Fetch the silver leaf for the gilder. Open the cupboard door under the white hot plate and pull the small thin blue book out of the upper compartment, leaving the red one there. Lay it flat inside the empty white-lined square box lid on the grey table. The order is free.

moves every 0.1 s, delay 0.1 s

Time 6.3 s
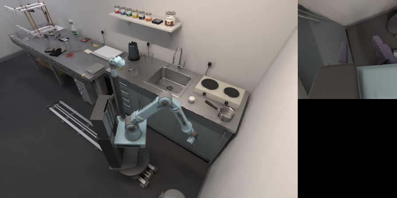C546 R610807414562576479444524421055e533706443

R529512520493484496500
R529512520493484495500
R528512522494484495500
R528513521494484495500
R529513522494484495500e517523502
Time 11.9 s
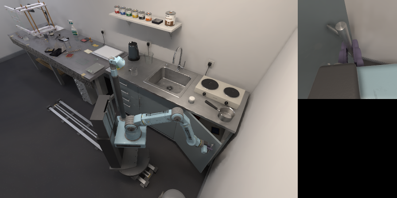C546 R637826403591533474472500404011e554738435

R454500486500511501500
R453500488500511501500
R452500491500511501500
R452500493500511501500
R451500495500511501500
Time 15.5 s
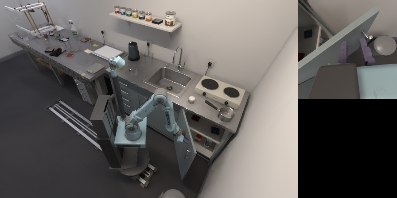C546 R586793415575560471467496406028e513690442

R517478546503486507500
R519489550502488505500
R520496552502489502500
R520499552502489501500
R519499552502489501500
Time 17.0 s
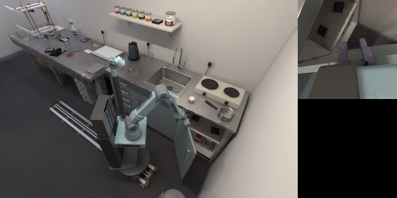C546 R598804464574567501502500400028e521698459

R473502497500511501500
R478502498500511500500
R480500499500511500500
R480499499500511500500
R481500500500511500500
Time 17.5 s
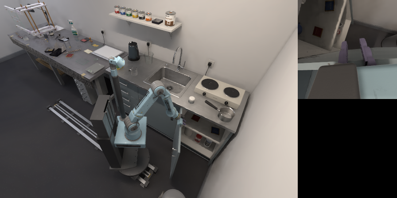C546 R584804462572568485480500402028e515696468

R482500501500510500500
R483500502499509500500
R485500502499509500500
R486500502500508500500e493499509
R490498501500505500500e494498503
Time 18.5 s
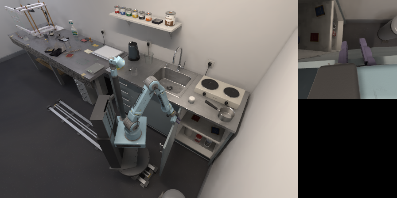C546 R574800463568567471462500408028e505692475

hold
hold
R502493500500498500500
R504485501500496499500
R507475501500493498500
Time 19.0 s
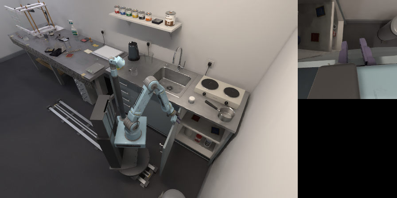C546 R575797463569567473463500407028e503690472

R511468500501491499500
R517467492505489501500
R521470485508489503500
R519479483508492504500
R513488487507495504500
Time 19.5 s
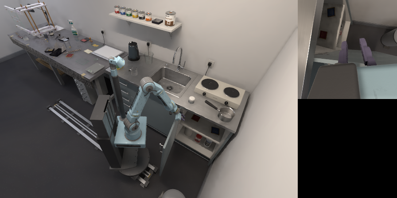C546 R583781459571570491480507402028e496683456

R511492489507496504500
R511493488507497504500
R512492487506497504500
R512489487506496505500
R512486485506496505500
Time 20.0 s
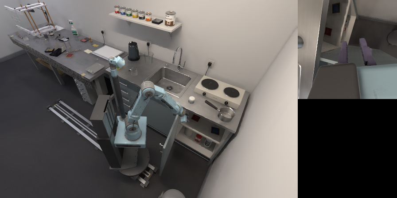C546 R590777452565575505486518403028e498683443

R513484485506495505540
R512476484504494507540
R510466482501494509540e497499501
R505457486496494510535
R498454489490494510500
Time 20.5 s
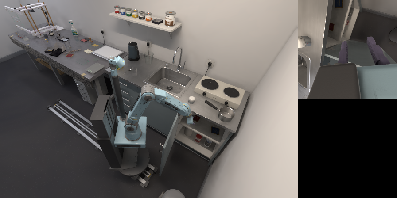C546 R596763443554583515494522403057e497682439

R493455491488496508500
R493461494488497507500
R495471497490498506500
R497481499493498504500
R498490499
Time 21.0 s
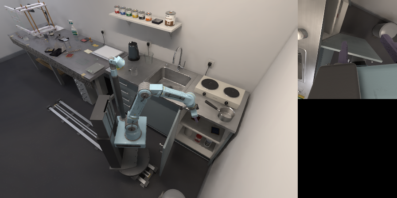C546 R593742440541591501498502400072e492681442

hold
hold
hold
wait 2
B497502503
B492505507
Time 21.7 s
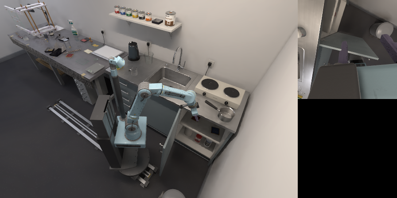C546 R593740440541591500499500400072e492680443

B487508512
B483512517
B479515521
B474518525
B470522529
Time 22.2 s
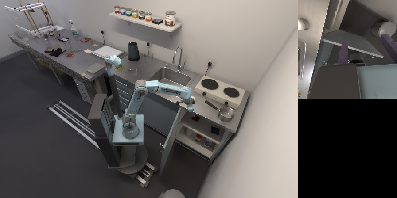C546 R582740458540591503506500400072e481680453

B467525532
B464529536
B461533539
B458537542
B457541545
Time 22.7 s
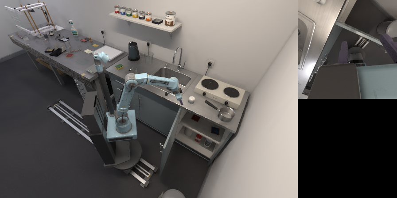C546 R560740490540591508519500402072e458680475

B456545548
B456548549
B455552550
B456556551
B459558552
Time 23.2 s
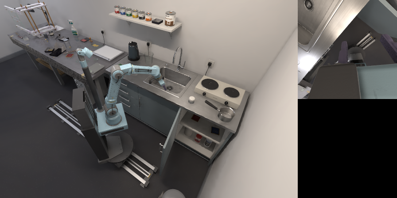C546 R523740537538591515537500407072e425680505

B460560553
B462561552
B466562551
B470562550
B472561550
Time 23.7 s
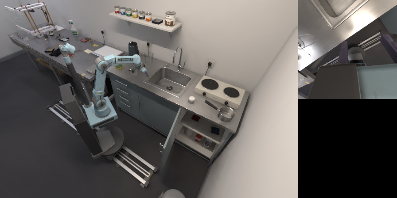C546 R477740586534591522555500416072e388680536

B475560549
B479558547
B483555543
B486551540
B488547537
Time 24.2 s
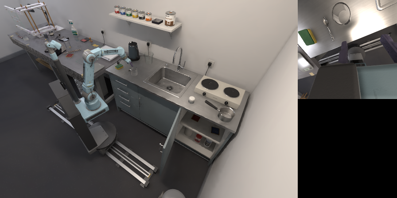C546 R433740627529591528569500427072e356680561

B491543534
B493539531
B494533527
R501499499500500500500 B496529523
B498523518
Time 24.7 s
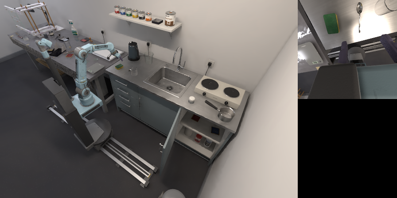C546 R402740652526591531577500436072e335680577

B498517514
R500500499 B499511510
B500506505
hold
hold
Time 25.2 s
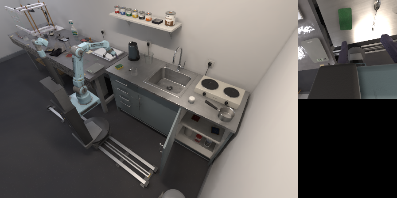C546 R391740660525591532579500439072e329680581

hold
hold
hold
R499505502501501499500
R498511504502501498500
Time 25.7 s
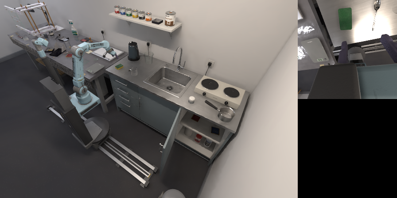C546 R392741660525591533579500439072e329680581

R496519507504502497500
R495526510506503495500
R493534512507504493500
R492539514508505493500
R492540514508505493500
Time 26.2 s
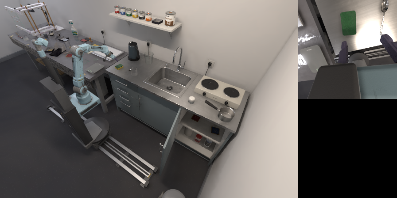C546 R388757666536584540575499434072e327681585

R492539514508504492500
R493535513508504493500
R494530511507504494500
R495521508504502495500
R496513505503501497500
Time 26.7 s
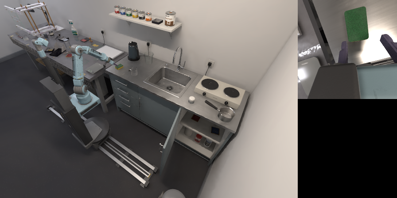C546 R385775672548573548571500429072e318687600

R499507502
hold
hold
hold
R503506502500501499500
R506513504
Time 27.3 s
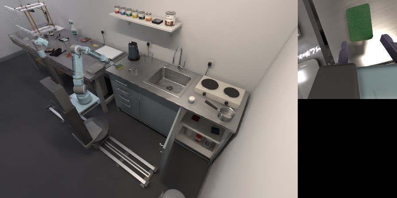C546 R385777673550572549570500428072e316688604

R508519506500501500500
R509520506
R508517506
R506513505
R505510503
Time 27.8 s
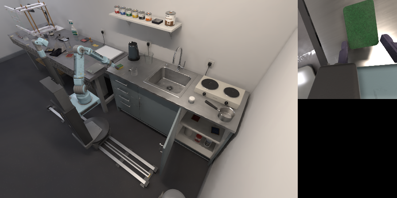C546 R389786676550572548569500428072e320694612

R503509504
R502504502
R501501500
hold
hold
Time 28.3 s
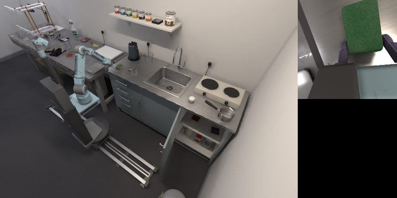C546 R390789677551572548569500428072e321695614

R500500500500500500460
R500500500500500500460
R500500500500500500460
R500500500500500500490
R500500500500500500490
R500500500500500500490
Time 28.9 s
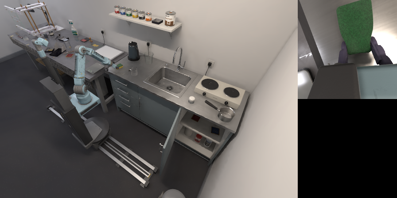C546 R390789677551572548569500428052e321695614

R500500500500500500490
R500500500500500500490
R500501500500500500490
R500501500500500500490
R500500500500500500490
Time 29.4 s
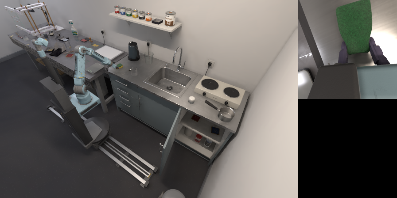C546 R390789677551572548569500428043e321695614

R500500500
R500500501500500500490
R500501501500500500490
R500501500500500500490
R500500500500500500490
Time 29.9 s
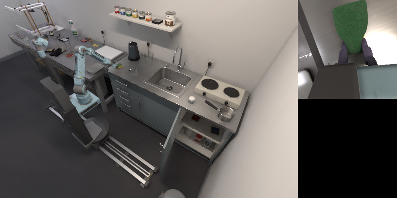C546 R390789677551572548569499427025e321696614

R499500500500500500490
R499501501500500501490
R500501501500500501490
R500501500500500500490
R500501500500500500491
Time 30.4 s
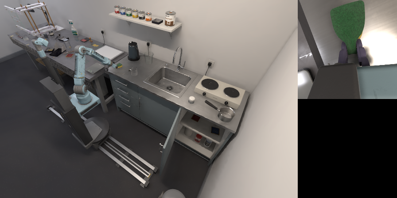C546 R390789677551572548569500427018e321695614

R500501501500500500491
R500501501500500500491
hold
hold
R500494500
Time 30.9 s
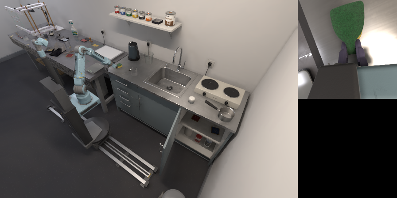C546 R390789677551572548569499427017e320696614

R500487500
R500478500
R500471499499499501500
R501465493497498503500
R502461488495497505500
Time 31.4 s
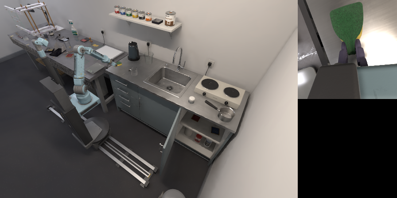C546 R390778676550573547569499428017e323689603

R502458483493496506500e518482456
R502457480492495508500e513485460
R501456479491494509500
R501457480491494509500
R500462482492494508500
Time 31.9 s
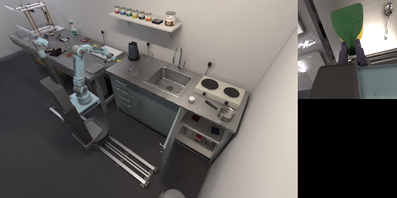C546 R391754666535585539575499434016e329681583

R501468485493495507500
R501477489495497505500
R501486493497498503500
R501493496498499502500
hold
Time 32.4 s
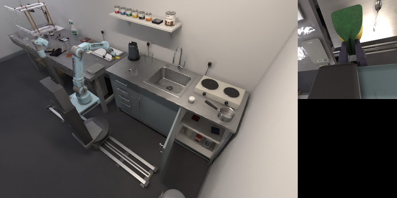C546 R391741660525591533580500440016e330680580

hold
hold
R500500500
hold
hold
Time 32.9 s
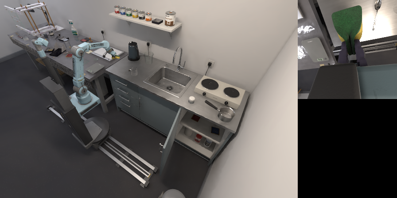C546 R391740659524591533580500440010e330680580

R500500500500500500495
R500500500500500500495
hold
hold
hold
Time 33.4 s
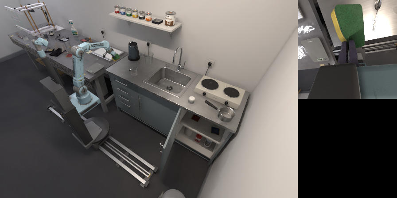C546 R391740659524591533580500440004e330680580

hold
R499507500
R497516500
R495527501
R494536501
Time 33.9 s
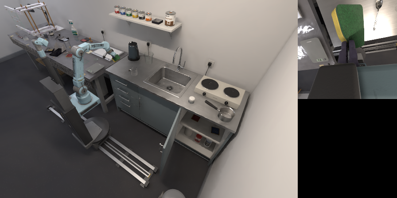C546 R390745659524591533580500440004e330681581

R494542501
R494543501
R493543501
R494541501
R495533502
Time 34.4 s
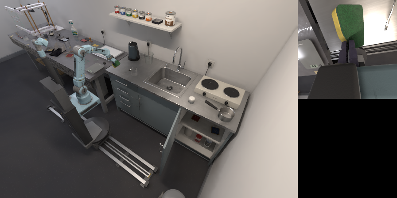C546 R387768660524591532580501440004e333683587

R495524503
R494518504
R493515506
R493512506
R493511506
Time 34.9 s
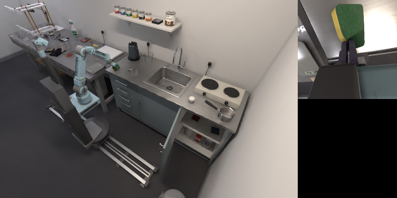C546 R384780663524591533580500440004e334686593

R495511506
R496510505
R497505503
R499502501
hold
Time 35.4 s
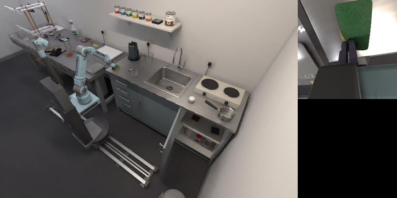C546 R381784665524591532580500440004e334687596

hold
R500501500500500500512
hold
hold
hold
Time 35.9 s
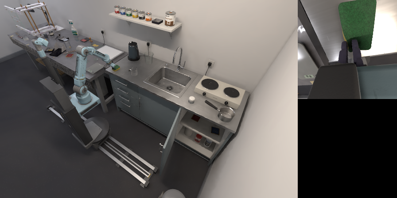C546 R381784665524591532580500440018e334687596

R500499500
R500494499
R499490498501500499540
R498490499504501497540
R496491500507502495540
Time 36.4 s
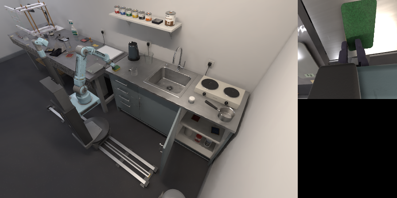C546 R381781664526590535579500439027e332685593

R495495499509504492540
R495497499511504490532
R494498500510504490500
R495498500509504491500
R495498501509503492500
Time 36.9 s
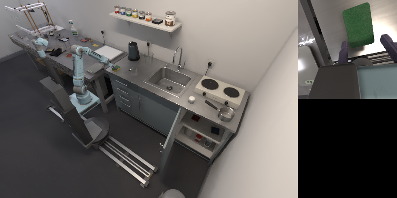C546 R379779664541578546575499434072e318684595

R496498500509503492500
R497498499508503493500
R497498499506502494500
R499499499504502496500
hold
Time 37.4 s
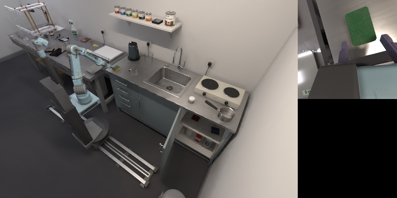C546 R377778664553565555572500430072e307686599

hold
hold
hold
R501503500502498499500
R503506500503496498500
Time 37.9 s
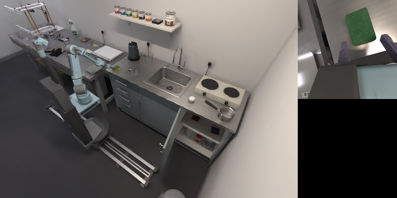C546 R377778664554564555572500430072e308686600

R505510500504495496500
R505512500505494495500
R505514501505493496500
R506514501505494497500
R506513503503496498500
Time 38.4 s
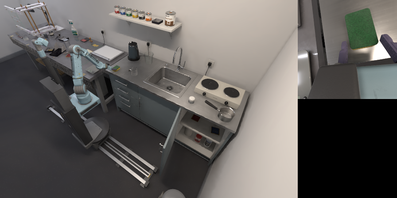C546 R379785664551555566579500438072e315690607

R505511505
R504509506
R504507505
hold
hold
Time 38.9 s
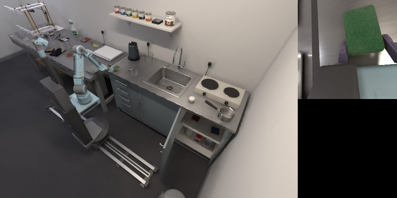C546 R382790667551553568580500440072e317694613

hold
hold
R500500500500500500460
R500500501500500500460
R500500501500500500460
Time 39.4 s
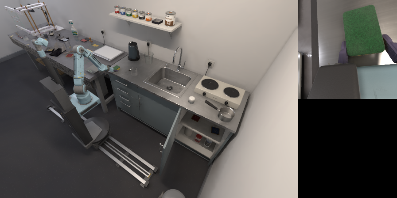C546 R382790667551553568580500440062e317694613

R500500500500500500466
hold
hold
hold
R500500500500500500494
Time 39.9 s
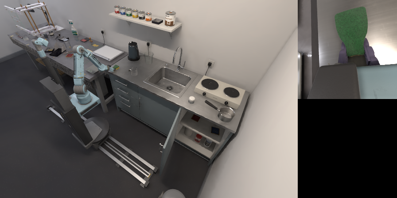C546 R382790667551553568580500440031e317694613

hold
hold
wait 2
R500493500500500500508
R500485500
R500475499
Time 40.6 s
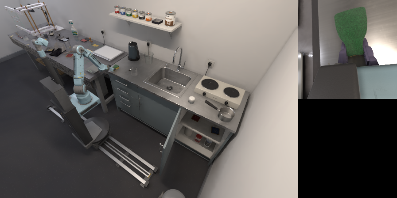C546 R382785667551553568580500440030e317692610

R500468498499500501500
R500461494495500502500
R501458491492500504500
R501466491493500504500
R501478493495500503500
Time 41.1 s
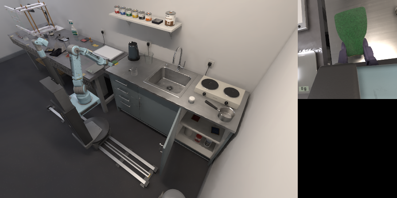C546 R382766663547562562580499440030e316681588

R500483495495500503500
R501482494495501503500
R502482494496501503500
R501481495495500503500
R501479493494500503500
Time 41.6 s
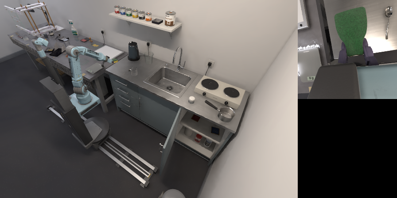C546 R383757660545569557580498440030e321678575

R500478493494500504500
R500477493494500504500
R502476493493500505500
R504469492490500507500
R508467493488501509500
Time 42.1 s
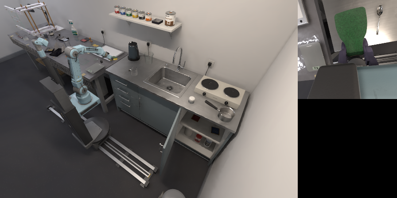C546 R384741655537582544580496440030e321677569

R512480501489500510500
R517499509491500510500
R517508512494501508500
R512509509497501505500
R505505505
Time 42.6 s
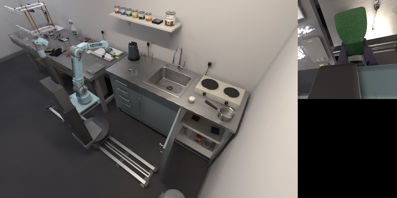C546 R391740659525591533580500440030e329680579

R502502502
hold
hold
hold
B500497498
B500493495
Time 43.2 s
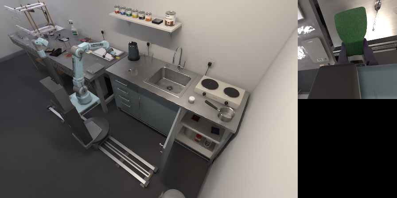C546 R391740659525591533580500440030e330680579

R501500499 B501488492
B502483488
B502478485
B502473482
B503468479
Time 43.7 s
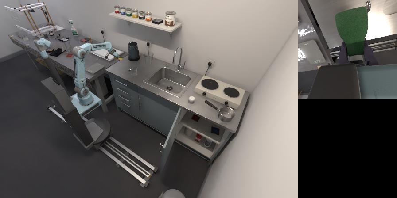C546 R405740649527591532577500436030e340680572

B504464475
B505459473
B507455470
B509451467
B511448465
